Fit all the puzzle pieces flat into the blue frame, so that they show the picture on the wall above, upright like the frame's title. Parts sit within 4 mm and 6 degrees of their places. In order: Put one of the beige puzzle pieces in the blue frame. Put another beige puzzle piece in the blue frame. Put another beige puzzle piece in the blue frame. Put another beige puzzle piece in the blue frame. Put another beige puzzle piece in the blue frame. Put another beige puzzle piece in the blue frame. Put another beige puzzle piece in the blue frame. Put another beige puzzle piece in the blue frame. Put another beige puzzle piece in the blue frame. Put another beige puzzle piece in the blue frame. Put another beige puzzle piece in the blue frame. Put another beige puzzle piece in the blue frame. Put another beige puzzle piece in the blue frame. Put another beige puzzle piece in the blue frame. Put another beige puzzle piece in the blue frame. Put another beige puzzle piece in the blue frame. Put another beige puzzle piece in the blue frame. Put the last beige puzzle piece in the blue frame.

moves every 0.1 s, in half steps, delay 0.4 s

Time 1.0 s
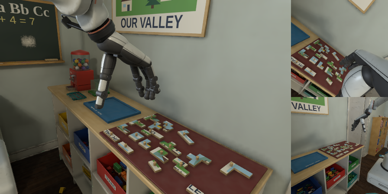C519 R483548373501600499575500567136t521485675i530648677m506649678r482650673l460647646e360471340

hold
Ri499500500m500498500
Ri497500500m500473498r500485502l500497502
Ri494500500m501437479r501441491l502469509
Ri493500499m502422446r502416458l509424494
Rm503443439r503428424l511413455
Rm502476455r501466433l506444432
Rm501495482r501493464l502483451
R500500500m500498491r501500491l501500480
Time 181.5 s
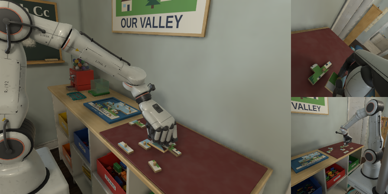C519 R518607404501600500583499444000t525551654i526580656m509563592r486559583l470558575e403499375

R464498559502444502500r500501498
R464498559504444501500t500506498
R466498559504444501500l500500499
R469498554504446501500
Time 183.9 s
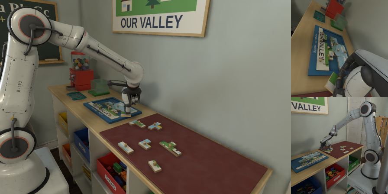C519 R476607476501600499478501598000t524552654i526580656m510564589r486561579l468559572e414502386

R477508536501464504500
R486518522500478502500
R492526510502488502500
R495532503
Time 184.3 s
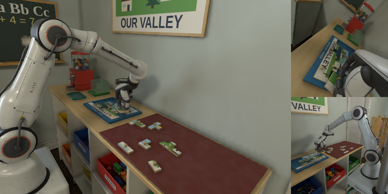C519 R468607490502600499436502577000t524552654i526580656m510564589r486561579l468559572e424509401

R498528500
R500512498500500500500
hold
hold
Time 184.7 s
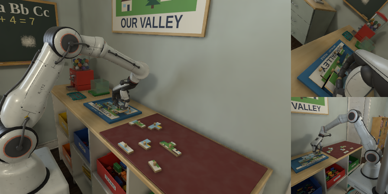C519 R466611495501600499425501566000t524552654i526580656m510564589r486561579l468559572e427513406

hold
hold
hold
R502498498
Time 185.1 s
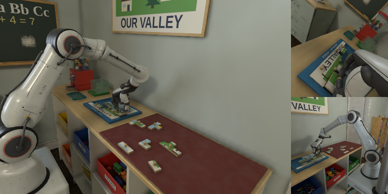C519 R465615495501600499425501566000t524552654i526580656m510564589r486561579l468559572e428514407

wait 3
R502494498501498514500
R506492499502496528500
R510494498503498530500
R506496499502500526500
R503500497502500516500
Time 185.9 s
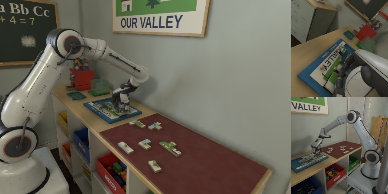C519 R466615495501600500425501566000t524552654i526580656m510564589r486561579l468559572e428514407

R502508498
R502506498
R504502499
R502498498500500498500
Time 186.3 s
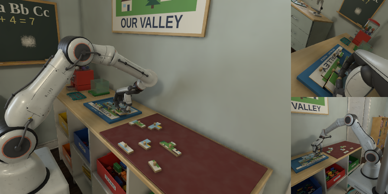C519 R466614495481598501425485565000t524552654i526580656m510564589r486561579l468559572e436520410

R500500498499500494500
R495502497499500488500
R493506495500500482500
R493508495499500478500
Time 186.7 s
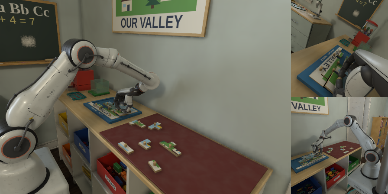C519 R466615495478598501426483564000t524552654i526580656m510564589r486561579l468559572e438522411

R493508497499500478500
R496506499500500482500
R495504497501500487500
R498502498
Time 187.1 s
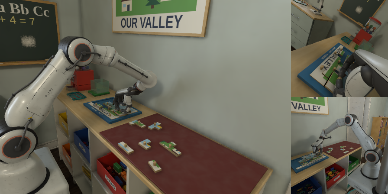C519 R466616495486599500424489565000t524552654i526580656m510564589r486561579l468559572e435519410

R498502498
hold
R500500498
hold
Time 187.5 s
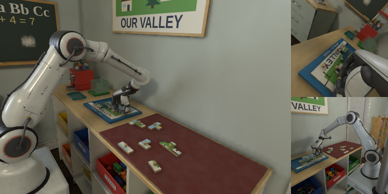C519 R466618495500600500424500565000t524552654i526580656m509564589r486561579l468559572e429515408

hold
Rt501502499i501497499
R500498498t499500500i500499500
Rt500499500i500501500
R500496498t500499500i500502500
Rt500498500i500503500
R500492498t500501500i500499500
R500482498t500496500i499505500m500499502r500499501l500499501
R500470498m500499508r500500505l501498505
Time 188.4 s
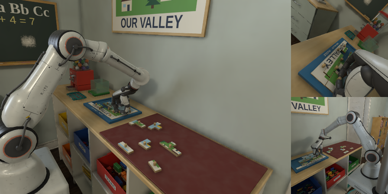C519 R466618495500600500424500565001t524550654i526581656m509564589r486561579l468559572e429515408

R501462494r500498506
R506458488m499500509r500496506l501498508
R518466473500502500500m499500508r500498508l501499505
R535478457498504500500m499499507r500499507l500500504
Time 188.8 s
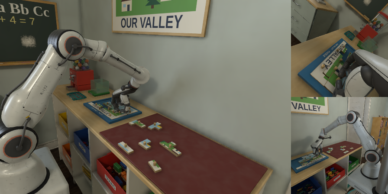C519 R466615495500600500424500565005t524548654i525586656m510563592r486560581l468558573e428514407

R553488435498506500500l501500502
R567496415500510500500m500500503r500500503l501500502
R573498405500510500500l501500502
R578498400498510500500l500500502
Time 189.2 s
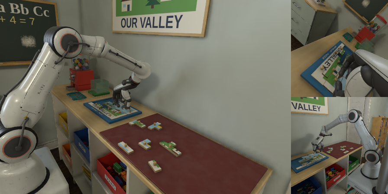C519 R470608490500600500425500566008t524546654i525588657m509562603r486557591l469556581e428512403

R583500395498510500500l500499502
R584500392498512498500
R583500395498512498500
R581500397498510498500
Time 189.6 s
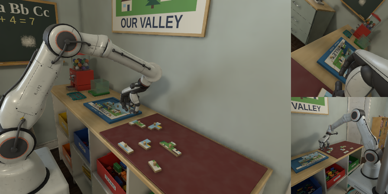C519 R485607470500600501430500571008t524546654i525588657m509562605r486557594l470556583e431510395

R583502395496510499500
R581500395496510499500
R581500395498510498500
R581500399498510498500
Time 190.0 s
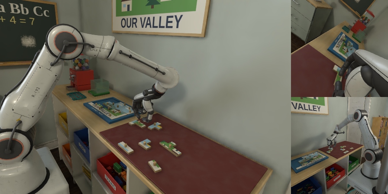C519 R501607450500600501436499577008t524546654i525588657m509562605r486557594l469555585e435511389

R572504410498510498500
R560510423498508498500
R541518447498506498500
R525524467
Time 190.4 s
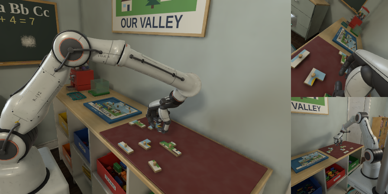C519 R519607427501600501442500581008t524546654i525588657m509562605r486557594l469555585e444515382

R511516485
R502504498498500498500
R498498500
hold
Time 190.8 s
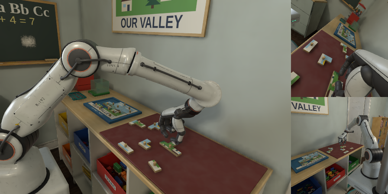C519 R531611411500600500447500585008t524546654i525588657m509562605r486557594l469555585e454521376

hold
hold
R496498501
hold
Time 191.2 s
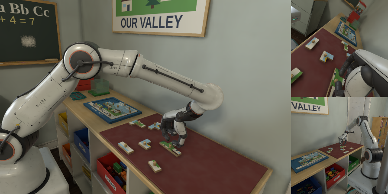C519 R532612411501600499447501585008t524546654i525588657m509562605r486557594l469555585e454522376

R496498501
hold
R498498500
hold
R498506500
R498518500
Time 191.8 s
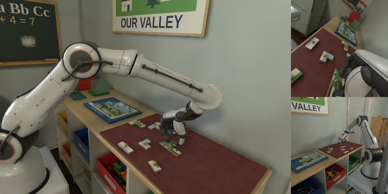C519 R532612411501600499447501585008t524546654i525588657m509562605r486557594l469555585e454521376

R498526500
R498524498
R498516498t500505500i500495500
R498506498
R498500500i500495500
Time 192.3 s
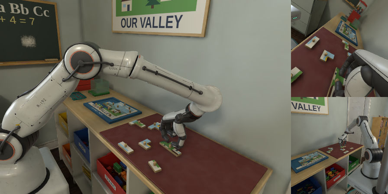C519 R532615411501600499447501585008t524546654i525588657m509562605r486557594l469555585e454522377

R498500500t500498500i501495500
Ri501495500
Ri501495500
Ri500495500
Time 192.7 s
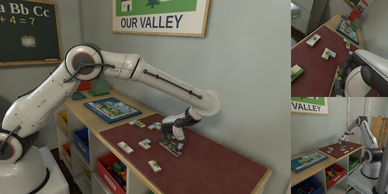C519 R532618411501600499447501585002t524550654i525584657m509562605r486557594l469555585e455523377

Rt500501500i499500500
Rt501504499i500499499m500500499r500500499l501500499
Rt501506498i501497498m500500496r500500496l501501496
Rt501507498i501495497m500499495
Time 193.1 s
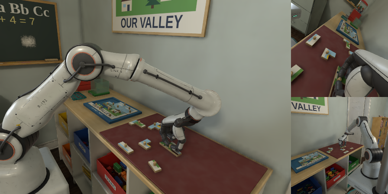C519 R532618412501600499447501585002t524547654i526578657m509562605r486557594l469555585e455523377

R498494498m500500495r500500496l501501496
R498488498t500504499i500496499m500500495r500500496l501501496
R498478500t500502499i500498499m500500496r500500496
R498468500m500500496r500501496l500501497
R497464503500502500500t500502499m500501497l500501498
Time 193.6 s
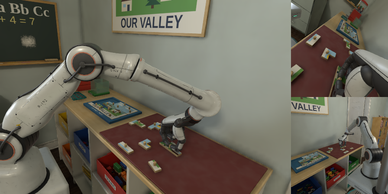C519 R532618411501600499447501585000t525550654i526578656m509561601r486557590l470556581e455523377

R493462506500504500500r499502498
R483466516500512500500
R472474529500524500500
R459486544500536500500
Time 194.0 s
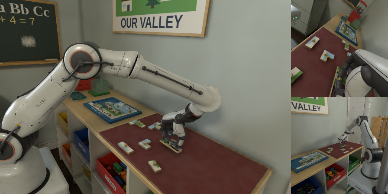C519 R531612412501600499447501585000t524549654i526579656m509562595r486558585l470558577e454521376

R447492557500546500500t501503499i501496498m500500499r500501499
R439496565500554500500t501504499m500500498r500501498l500500499
R436496568502556500500i501495498m500501497r500501497l500501497
R432498571502558500500t501505498m500501496r500501497
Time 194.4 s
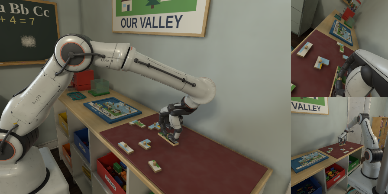C519 R526607418501600499463502593000t524549654i526579656m509563595r486559584l470558576e445514377

R432498571502560498500i501494497r500501497
R434498569502558498500t500506498r499501498l500501499
R437496566503554497500i501494497m500500499
R446498558503548497500l500500499
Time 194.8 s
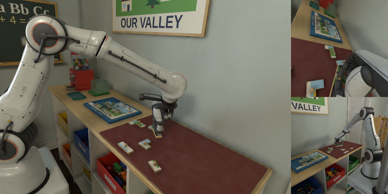C519 R513607433499600498503502600000t524550654i526578657m509564592r486560581l469559574e425504378

R453498548502540498500
R464498539500532498500
R467498536500530500500
R467500534502528500500
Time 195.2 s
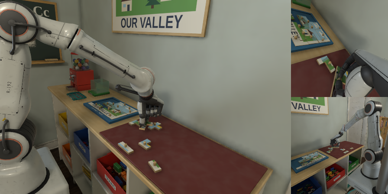C519 R501607446499600499539501592000t524550654i526578656m509564590r485560580l469560573e410500376

R470498531502526498500
R470498530500524500500
R474498529500524500500
R474500529500524500500
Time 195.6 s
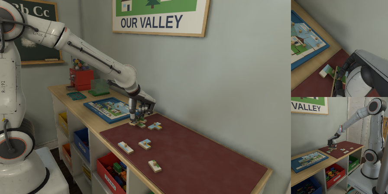C519 R493607456499600500563501578000t524550654i526578656m509564589r485560580l468559572e400499374

R472498529502524500500
R472498529500524500500
R470500531500526500500
R471500533500528500500
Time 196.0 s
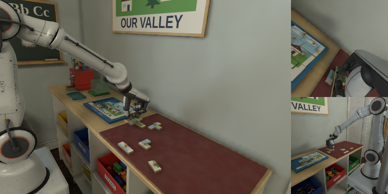C519 R487607462500600500576500565000t523550654i526578656m509564589r485560580l468559572e398498373

R471500533500530500500
R461498544500536500500
R449498557500546498500
R441500565500554498500
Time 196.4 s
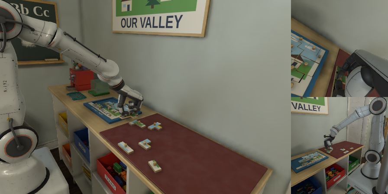C519 R480607470500600500587500549000t523550654i526578656m509564589r485560580l468559572e398498374

R438500570500556498500
R435500572498560500500
R435500572498558502500
R435502572498558502500
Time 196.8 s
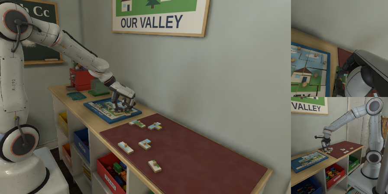C519 R472607480501600501597499523000t523550654i526578656m509564589r485560580l468559572e400499380

R435502572498558500500
R436502570498556502500
R440502567498554502500
R444502562498550502500
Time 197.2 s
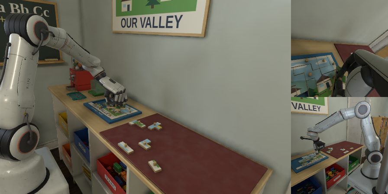C519 R458606496503600501598498478000t523550654i526578656m509564589r485560580l468559572e402504400

R449506555501546504500
R459510544501538504500
R472518529501526504500
R483526516501514504500
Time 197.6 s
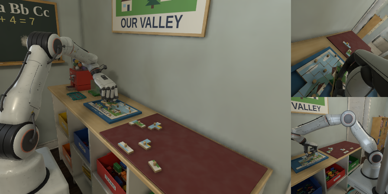C519 R443606513504600499577496436000t523550654i526578656m509564589r485560580l468559572e401522430

R493530506
R498526500
R500514498500500502500t502505498i501495498r500501499
Rt502506498
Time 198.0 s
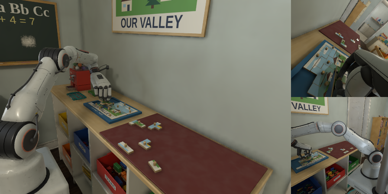C519 R437609520503600499562497421000t523550654i526578656m509564589r485560580l468559572e400533440

Rt502504499i501496499
Rt501503499i500497499m500500501r500500501l501500501
Rm500499503r500499503l501499503
Rm500499504r500499504
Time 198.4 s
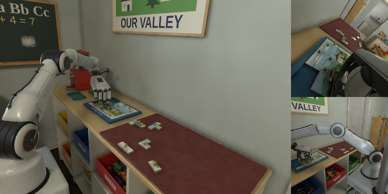C519 R436614521502600499561498421000t524550654i526578657m509564589r485561579l468559572e401536443

R501498496m500499504r500499503l501499503
hold
hold
hold
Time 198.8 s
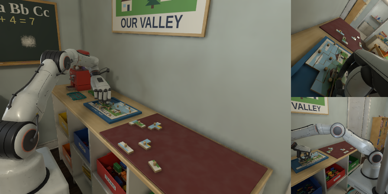C519 R436614521502600499561498421000t524550654i526578657m509563592r486560582l469558574e401536442

R499498496491504504500
R497498495483506508500
R499502496482504510500
R502504500486500511500i501495497
R502508500494500510500t500504499m500501498r500500499l501500499
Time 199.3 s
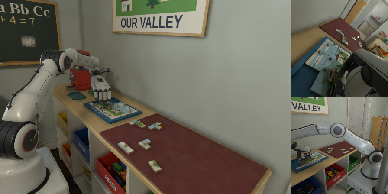C519 R436614520502600499561498421000t524550654i526578657m509562594r486560584l469558576e401536442

R500508498i501494497m500501497r500501497l501501498
R502504500t501503499i501496498
R504500501502500498500t501503499i501497498m500500501r500500499l501500500
R503498497505500493500r500499502
